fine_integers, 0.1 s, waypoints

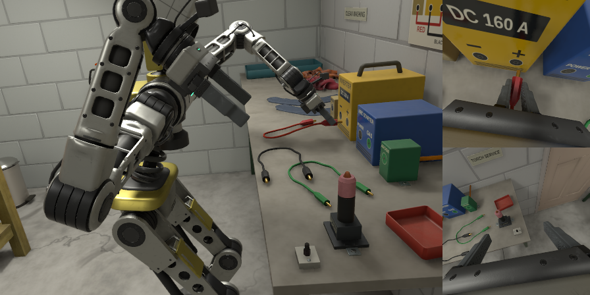R 273 -421 332, 71 0 -71, 0 -100 0, 110. L 541 246 74, 63 1 -78, 1 -100 0, 20. Base. Camera 308 -963 480, -13 92 -37, 99 10 -10
27317,-42051,33154,29006,-15,12002,11000,54096,24602,7412,-29553,-127,-10487,1988,0,0,0

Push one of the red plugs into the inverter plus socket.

27278,-42056,33197,29110,41,12052,11000,54873,24878,7212,-29458,-907,-10251,0,-28,3,4
